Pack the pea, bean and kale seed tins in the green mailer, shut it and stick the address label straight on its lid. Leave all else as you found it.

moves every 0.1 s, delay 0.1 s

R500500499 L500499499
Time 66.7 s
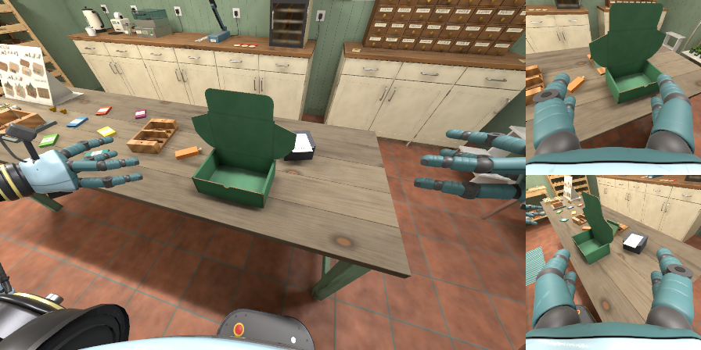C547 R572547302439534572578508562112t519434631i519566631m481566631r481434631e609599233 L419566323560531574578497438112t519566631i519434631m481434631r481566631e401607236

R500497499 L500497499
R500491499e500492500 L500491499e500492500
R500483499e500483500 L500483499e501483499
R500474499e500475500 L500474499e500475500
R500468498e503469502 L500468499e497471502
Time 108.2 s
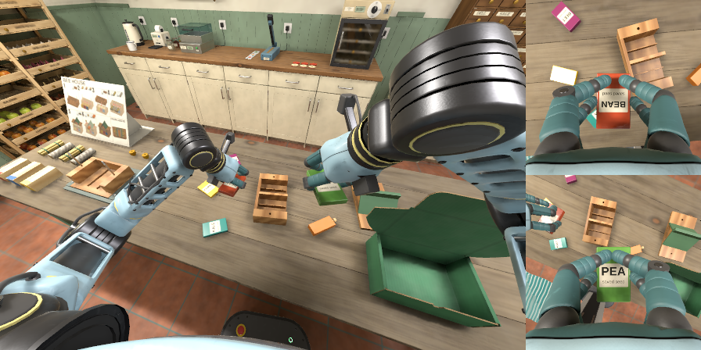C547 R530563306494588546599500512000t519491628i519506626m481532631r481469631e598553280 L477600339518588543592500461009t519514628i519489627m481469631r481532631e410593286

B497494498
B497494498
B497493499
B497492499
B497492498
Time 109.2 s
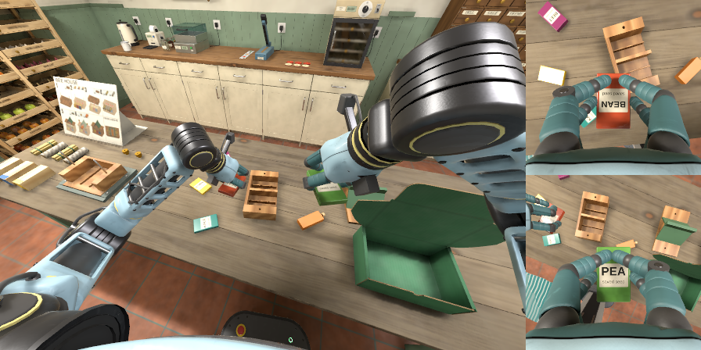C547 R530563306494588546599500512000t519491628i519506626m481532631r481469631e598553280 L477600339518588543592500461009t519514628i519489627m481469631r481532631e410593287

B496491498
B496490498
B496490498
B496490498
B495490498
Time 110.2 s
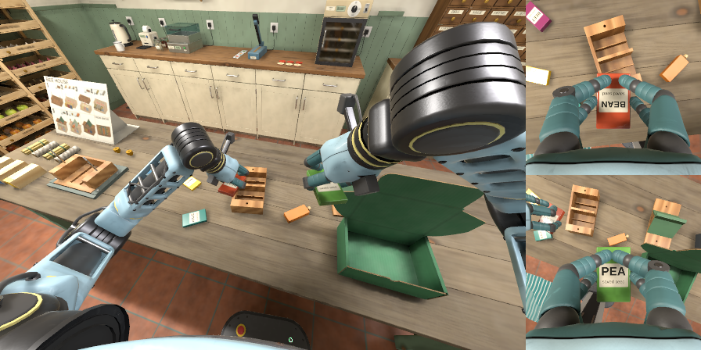C547 R530563306494588546599500512000t519491628i519506626m481532631r481469631e598553280 L477600339518588543592500461009t519514628i519489627m481469631r481532631e409593286

B496491498
B495490498
B495490498
B496491498
B497492498
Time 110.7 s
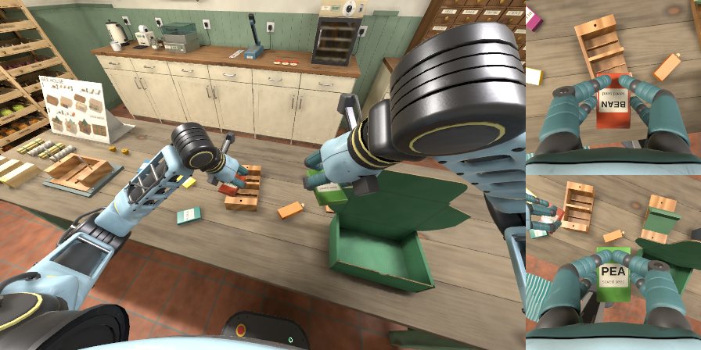C547 R530563306494588546599500512000t519491628i519506626m481532631r481469631e598553281 L477600339518588543592500461009t519514628i519489627m481469631r481532631e409593287

B497492498
B496492498
B496492498
B497492499
B497493499
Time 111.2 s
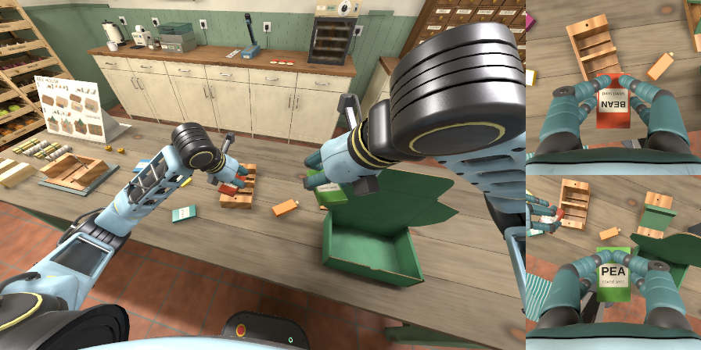C547 R530563306494588546599500512000t519491628i519506626m481532631r481469631e598553281 L477600339518588543592500461009t519514628i519489627m481469631r481532631e409593287

B497494498
B497494498
B498494499
B498495499
B498495499
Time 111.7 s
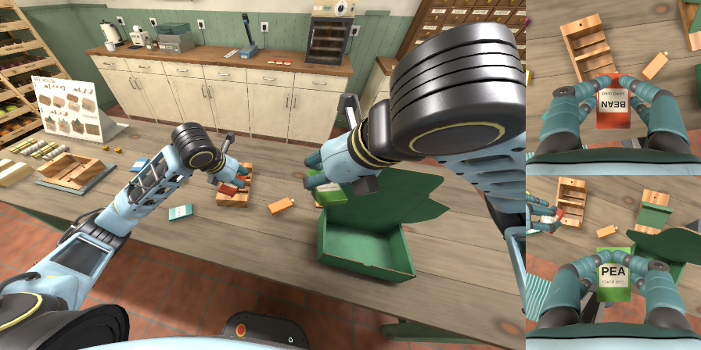C547 R530563306494588546599500512000t519491628i519506626m481532631r481469631e598553281 L477600339518588543592500461009t519514628i519489627m481469631r481532631e409593287

B498496499
B498496499
B499497499
B499498500
B499498500
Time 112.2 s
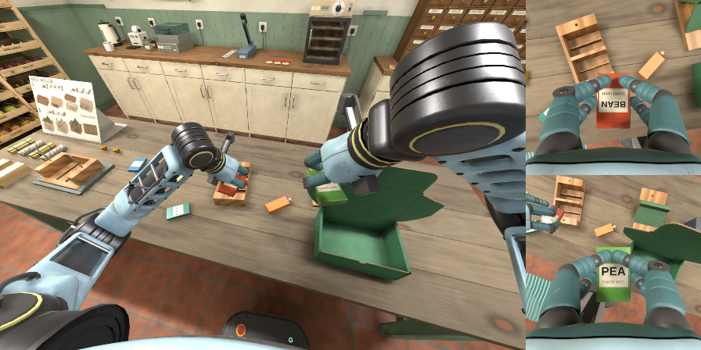C547 R530563306494588546599500512000t519491628i519506626m481532631r481469631e598553281 L477600339518588543592500461009t519514628i519489627m481469631r481532631e409593287

hold
hold
B499498499
B495488498
B489474495
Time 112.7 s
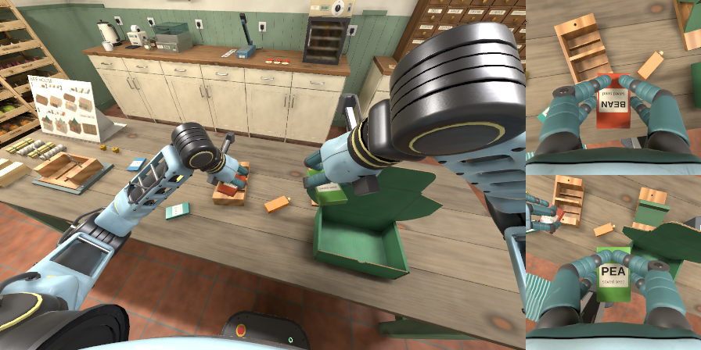C548 R530563306495589546599499512000t519491628i519506626m481532631r481469631e599553280 L478601338519588543592499461009t519514628i519489627m481469631r481532631e410593286

B484463492
B482460491
B484464492
B489477495
hold
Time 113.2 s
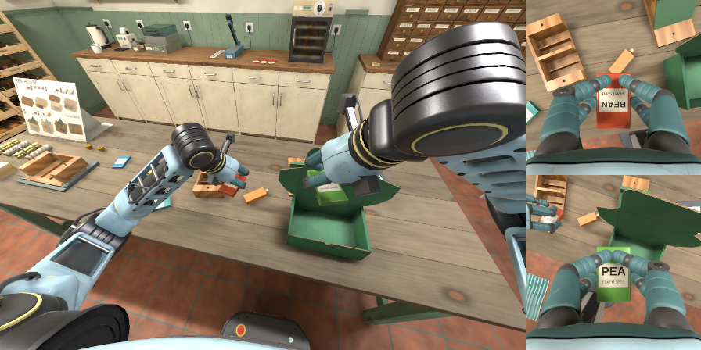C547 R529563307494588547599501512000t519491628i519506626m481532631r481469631e595553282 L476600340517588544592501461009t519514628i519489627m481469631r481532631e406593288

B500500500
hold
B500499500
B499497499
B498496499
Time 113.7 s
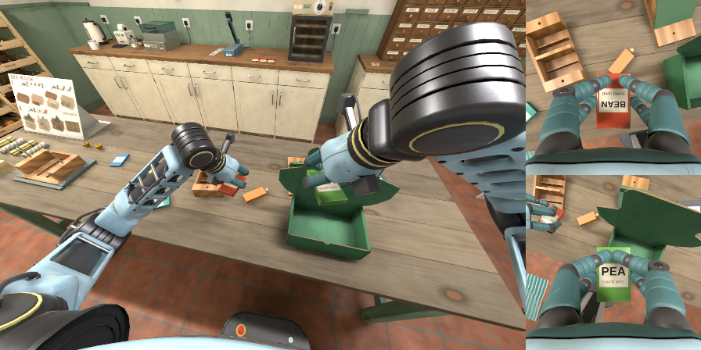C548 R530563306494588546599500512000t519491628i519506626m481532631r481469631e599553280 L477600339518588543592500461009t519514628i519489627m481469631r481532631e410593286

B498496499
B498495499
B498494499
B497494499
B497494499
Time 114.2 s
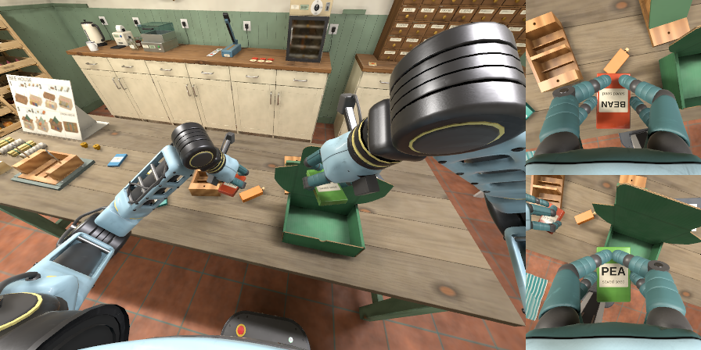C548 R530563306494588546599500512000t519491628i519506626m481532631r481469631e598553280 L477600339518588543592500461009t519514628i519489627m481469631r481532631e410593286

B497493499
B497493498
B497492498
B496492498
B496491499
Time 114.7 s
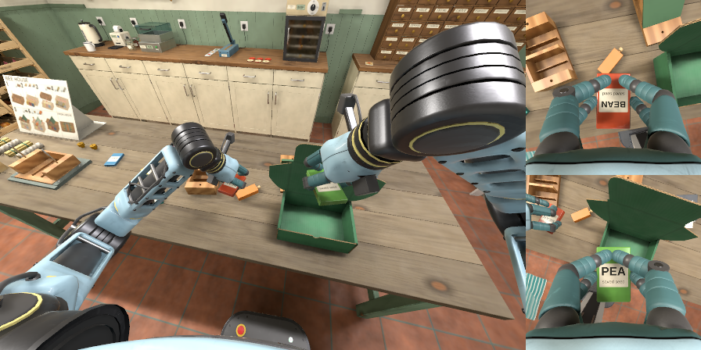C547 R530563306494588546599500512000t519491628i519506626m481532631r481469631e598553280 L477600339518588543592500461009t519514628i519489627m481469631r481532631e410593286

B496491498
B496491498
B496491498
B496490498
B496490498
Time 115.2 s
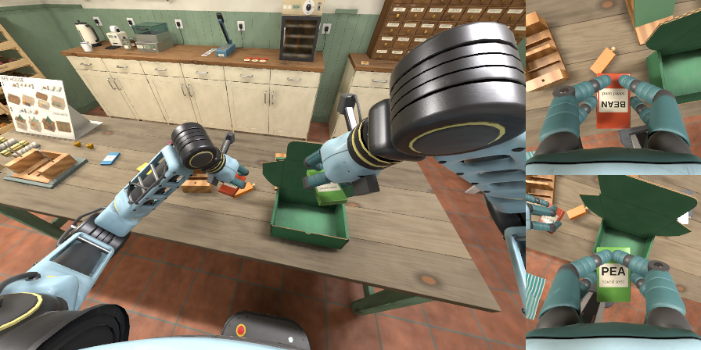C547 R530563306494588546599500512000t519491628i519506626m481532631r481469631e598553280 L477600339518588543592500461009t519514628i519489627m481469631r481532631e410593286

B496490498
B496490498
B495490498
B495491498
B496491498
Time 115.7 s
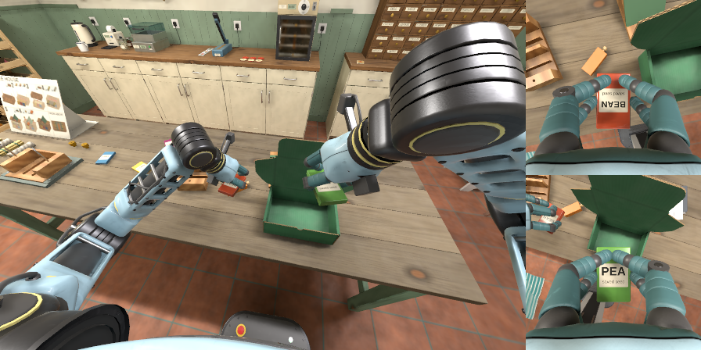C547 R530563306494588546599500512000t519491628i519506626m481532631r481469631e597553281 L477600339518588543592500461009t519514628i519489627m481469631r481532631e409593287

B496490498
B496490498
B496491498
B496492498
B496492498
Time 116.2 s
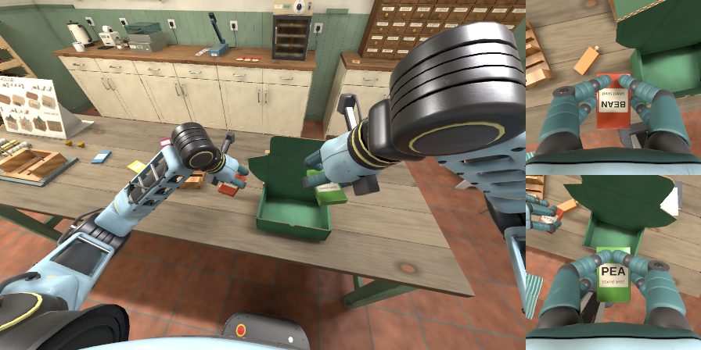C547 R530563306494588546599500512000t519491628i519506626m481532631r481469631e598553280 L477600339518588543592500461009t519514628i519489627m481469631r481532631e409593286

B497492498
B497492499
B497493499
B497494498
B498494498
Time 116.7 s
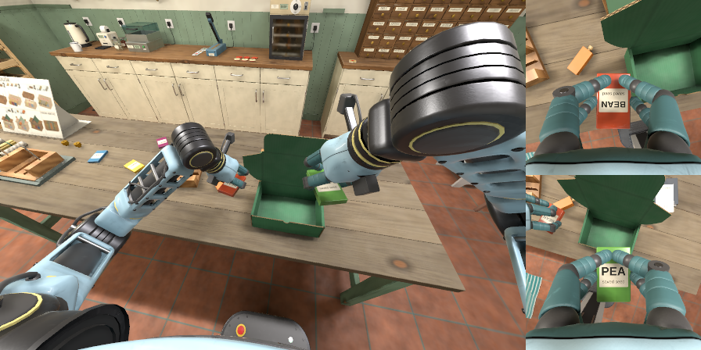C547 R530563306494588546599500512000t519491628i519506626m481532631r481469631e598553280 L477600339518588543592500461009t519514628i519489627m481469631r481532631e409593287

B498495499
B498496499
B498496499
B498496500
B499497500
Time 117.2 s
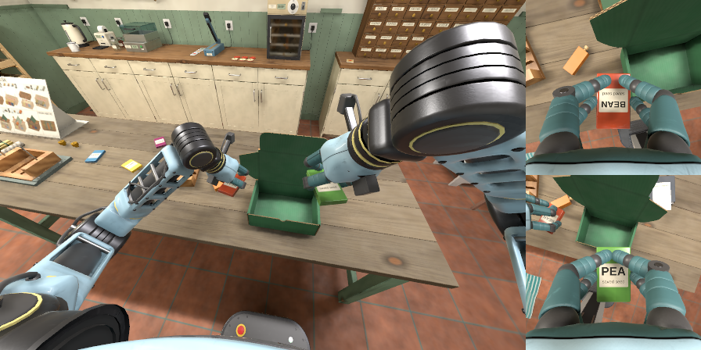C547 R530563306494588546599500512000t519491628i519506626m481532631r481469631e598553280 L477600339518588543592500461009t519514628i519489627m481469631r481532631e410593286

hold
B500499499
hold
hold
hold
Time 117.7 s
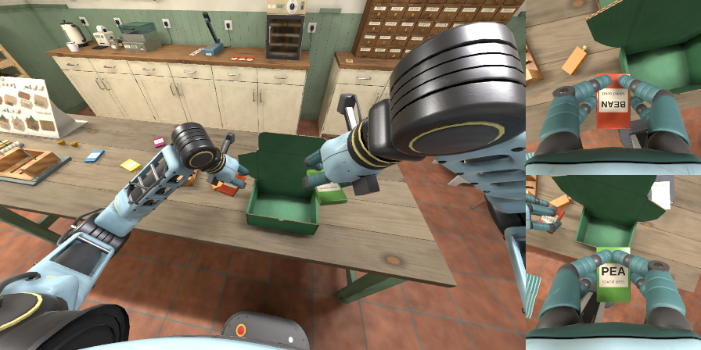C547 R530563306494588546599500512000t519491628i519506626m481532631r481469631e598553280 L477600339518588543592500461009t519514628i519489627m481469631r481532631e409593286

hold
hold
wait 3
R507510504e513499490 L511503497
R514522510e526498479 L522506494500501500500
R524536517500501500500e534504470 L538511491
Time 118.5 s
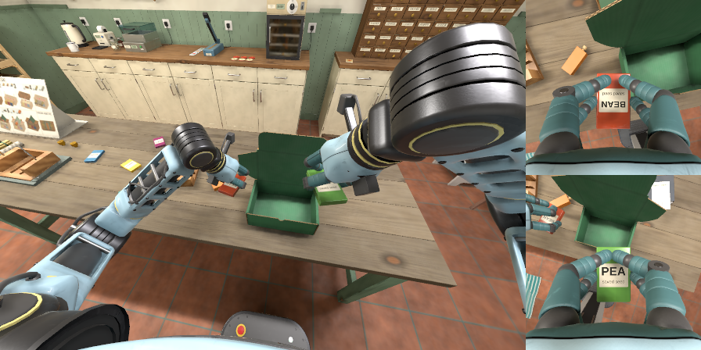C547 R531564307495588546599500512000t519491628i519506626m481532631r481469631e602553278 L479601339518588543592500461009t519514628i519489627m481469631r481532631e412594287

R532546522e535513465 L549514489
R535552525500502500500 L556516487500502500500
R536555527 L557517487
R535554526501501500500 L556517487501502500500
R534552525501501500500 L552516487
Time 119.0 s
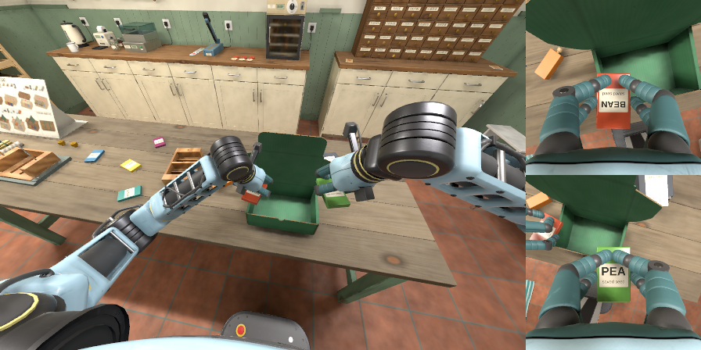C547 R543584318495589546600500510000t519491628i519506626m481532631r481469631e614560264 L499607335519589542591500459009t519514628i519489627m481469631r481532631e427597292

R529544520501501500500 L543513489
R522533515 L532509491500501499500
R513520508 L518505494500501499500
R505509504 L508502497
hold
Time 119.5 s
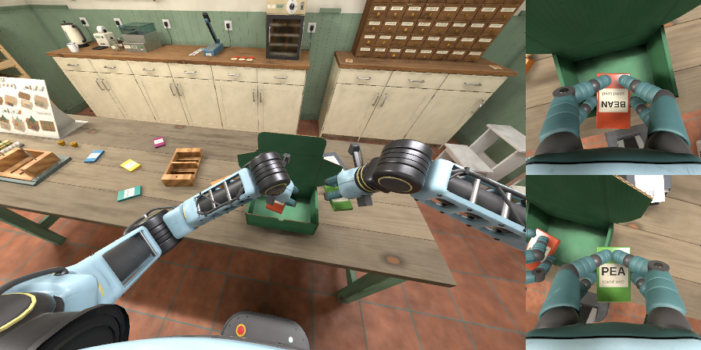C547 R553599325495588547600500509000t519491628i519506626m481532631r481469631e617565257 L514612331519588543591500458009t519514628i519489627m481469631r481532631e437599292

L499500499
hold
hold
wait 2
R497499499
hold
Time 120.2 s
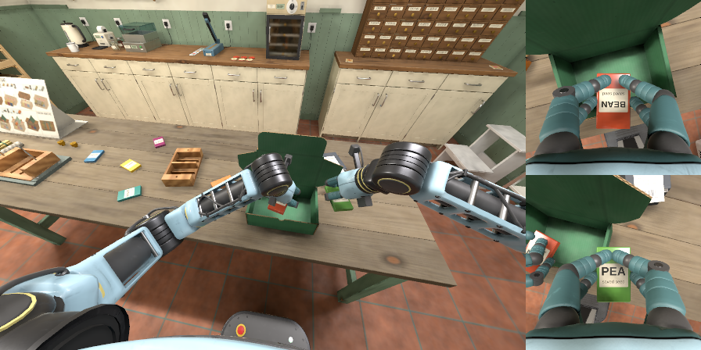C547 R553600325496588547600500509000t519491628i519506626m481532631r481469631e617565257 L514612331520588543591500458009t519514628i519489627m481469631r481532631e437599292

hold
hold
R499499498
hold
hold
R499499499
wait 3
L502509506e498498501
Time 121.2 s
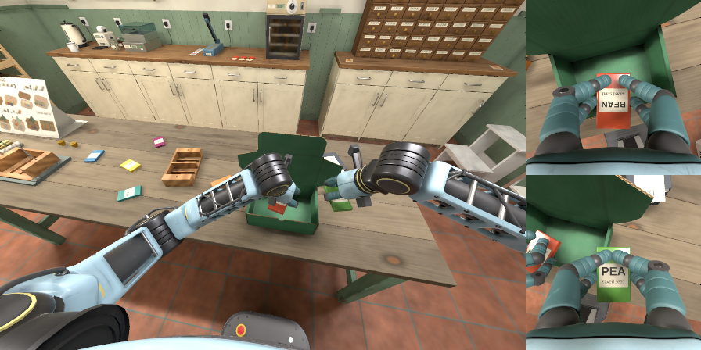C547 R553600325496588547600500509000t519491628i519506626m481532631r481469631e617565257 L514612331520588543591500458009t519514628i519489627m481469631r481532631e437599292

L504521512
L507537519
L508548521
L508551520
L506548516
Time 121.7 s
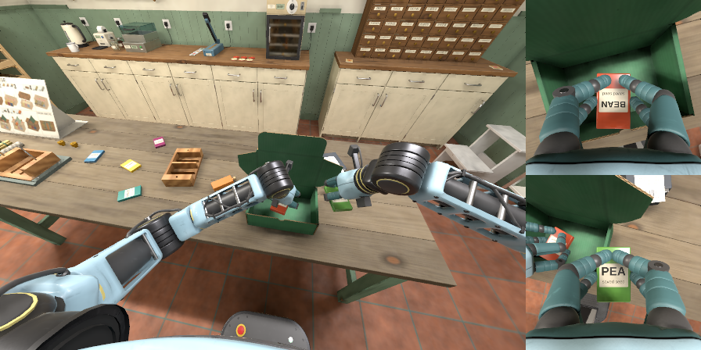C547 R553600325496588547600500509000t519491628i519506626m481532631r481469631e617565257 L517627338519589542591500458009t519514628i519489627m481469631r481532631e438601290

L504538510
L502529506e500503497
L501523503
L500519502t500501500i500499500m500518496r500483496
L500513501t500510503i500489503m500508499r500492499
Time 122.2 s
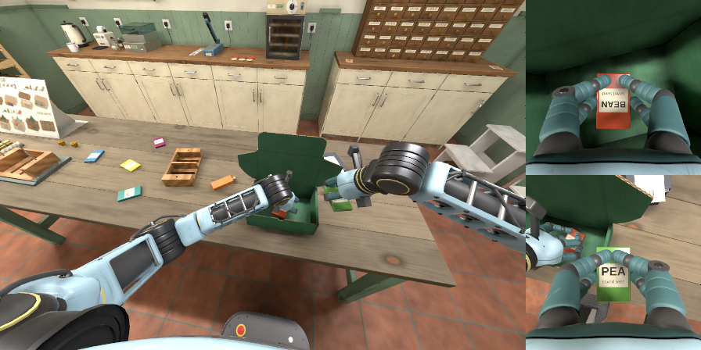C547 R553600325496588547600500509000t519491628i519506626m481532631r481469631e617565257 L519640342519588542591500458009t519515628i519489627m481469631r481532631e438603288

Lt500528505i500470506m500489502r500510502
Lt500537503i500458504m500476501r500523501
Lt500530500i500465501m500474499r500525499
Lm500477497r500522497
Lm500490498r500509499
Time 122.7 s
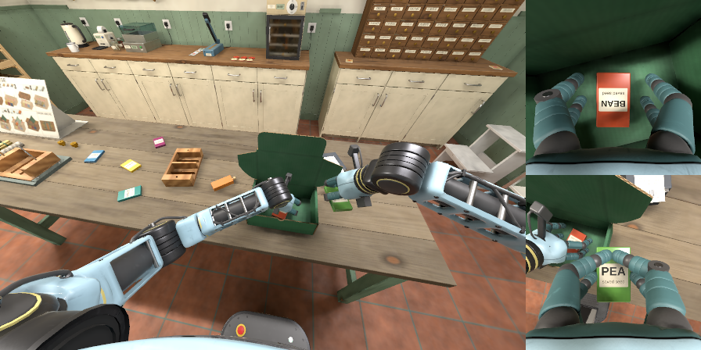C547 R553600325496588547600500509000t519491628i519506626m481532631r481469631e617565257 L519642342520588543591500458093t519555631i519446632m481442631r481558631e439603288

Lm500498500r500501500
Lm500502500
hold
hold
Lm500501500
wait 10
L498486497
L497472494
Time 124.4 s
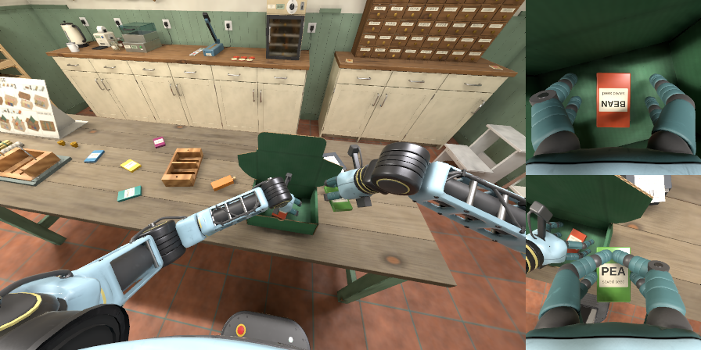C547 R553600325496588547600500509000t519491628i519506626m481532631r481469631e617565257 L519642342520588543591500458096t519556631i519444631m481443631r481557631e438603288

L493455488
L487446484t500503500i500496500m500497500r500503500
L473446484500498500500e482491507
L458452488500496500500r500502500e472491504
L445461492500494500500e462492500
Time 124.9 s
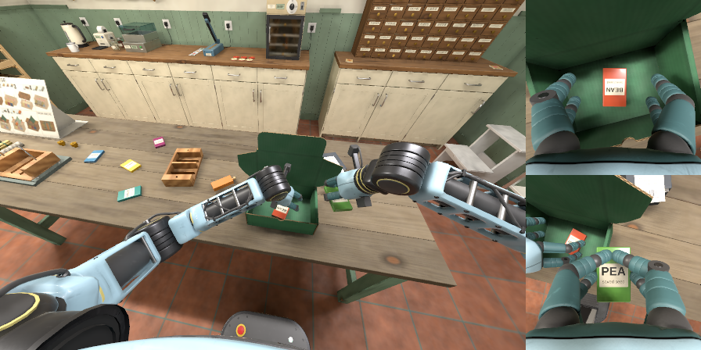C547 R553600325495588547600500509000t519491628i519506626m481532631r481469631e617565257 L513623337520588543591500459102t519559631i519441631m481441631r481559631e433600290

R496500500 L438467496500492500500
R485504501 L434472499500491500500
R471509503 L432475502500491501500
R455516506 L432480507501491501500
R442520509 L431484513501491501500e454486484
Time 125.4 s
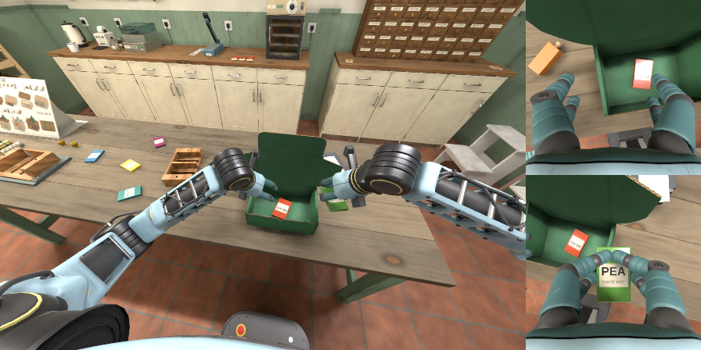C547 R547602326496588547600500509000t519491628i519506626m481532631r481469631e612568263 L488610337516588546595499469103t519559631i519440631m481440631r481560631e414597286

R435523509 L433490521501490501500e457484484
R434523509 L435495528501490501500
R445519507 L438501533501490500500
R458514505501500500500 L442505538501490500500
R475508502 L445508540501491500500
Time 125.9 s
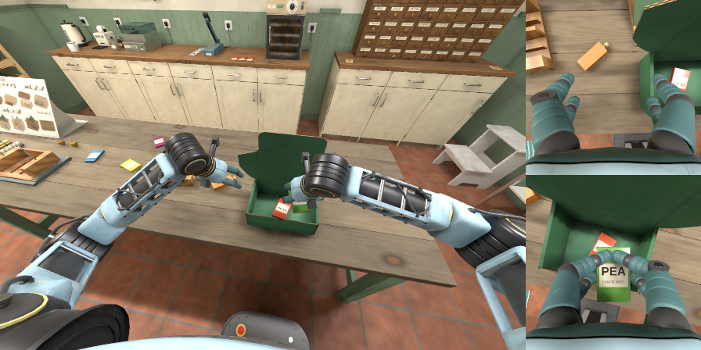C547 R523611330496589546600500509000t519491628i519506626m481532631r481469631e595575278 L461608347509587548598499482103t519559631i519440631m481440631r481560631e400592279

L450509539501492501500
L459508533501493501500
L470506525501494501500
L482503515
hold
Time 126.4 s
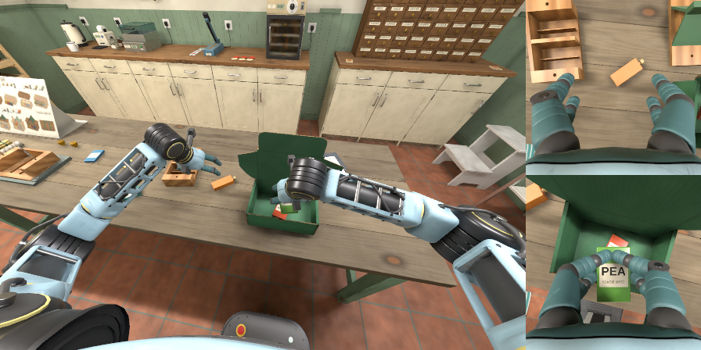C547 R518612331496588547600500509000t519491628i519506626m481532631r481469631e592576280 L443611362504587549600499493103t519559631i519440631m481440631r481560631e397589278

hold
L500500499
hold
hold
hold
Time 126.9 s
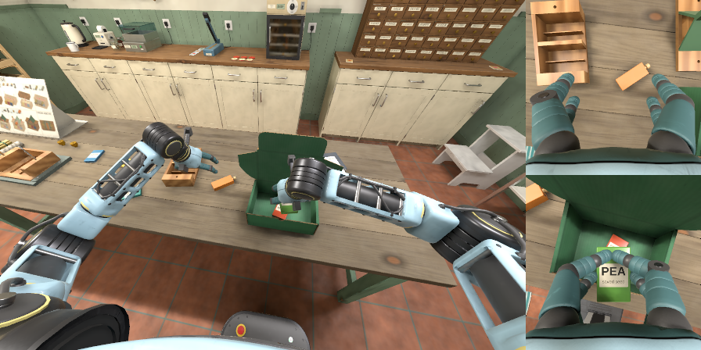C547 R518612331496588547600500509000t519491628i519506626m481532631r481469631e592576280 L441611363503587550600500494103t519559631i519440631m481440631r481560631e397589278

hold
R502500499 L502499499
hold
R502500499 L502499499
hold
hold
hold
R501499499
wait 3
R500508505
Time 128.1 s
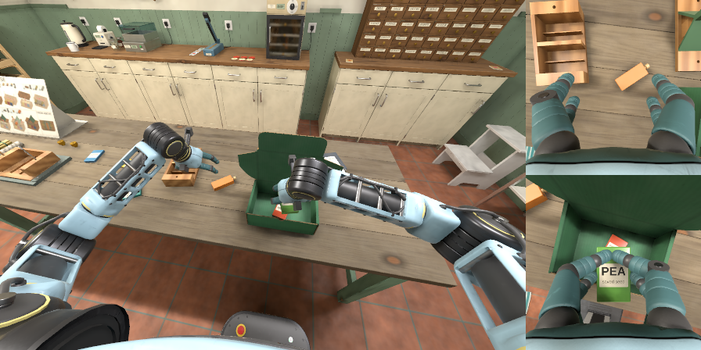C547 R519613331496588547600500509000t519491628i519506626m481532631r481469631e592576279 L442611363503587550600500494103t519559631i519440631m481440631r481560631e397590278

R499519512
R498533519
R498543523e490513500
R499545521e490513499
R500541517e491512499
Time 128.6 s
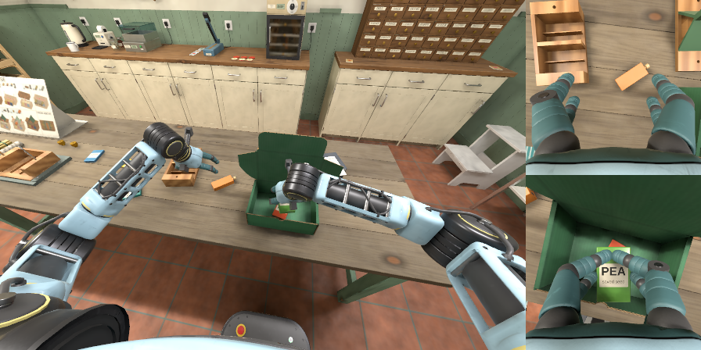C547 R518626338496588547600499509000t519491628i519506626m481532631r481469631e589580279 L442611363503587550600500494103t519559631i519440631m481440631r481560631e397589278

R499532511 L501499498
R500526507
R500521504
R500517502t500500499i500500499m500482496
R500512500t500489503i500511504m500491499r500509499
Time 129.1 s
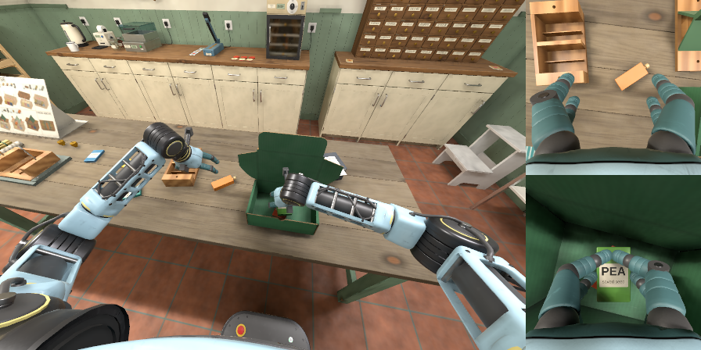C547 R518637342496588547600500509000t519491628i519506626m481532631r481469631e586584279 L442611363503587550600500494103t519559631i519440631m481440631r481560631e397589278

Rt500468506i500533507m500510502r500490502
R501502499t500457503i500547504m500523500r500477500
Rt500465500i500540501m500525499r500475499
Rm500517498r500483498
R501500499
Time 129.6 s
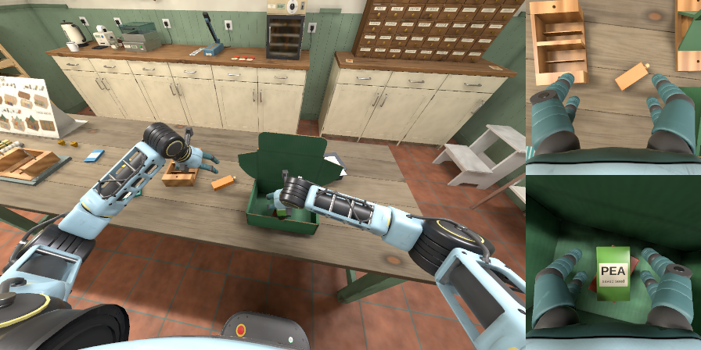C547 R518639342496588547600500509091t519445632i519553632m481554631r481446631e586584278 L442611363503587550600500494103t519559631i519440631m481440631r481560631e397589278

hold
Rm500501500r500499500
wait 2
R501493498 L488500497500498500500e492494495
R501486497500500501500 L474500496500496500500
R501477494 L456501494500492500500
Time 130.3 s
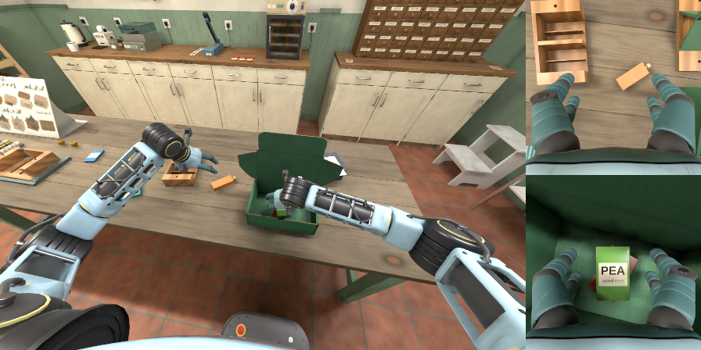C547 R518637342496588547600500509097t519443632i519556631m481557631r481443631e587584278 L438612363502587550600500495103t519559631i519440631m481440631r481560631e394588276

R500472492 L444502492500490500500
R501468488e507488503 L437503491499489500500
R501468486e507487503 L434503490499488500500
R502471486 L433502490499488500500
R502476488 L433502491499488501500
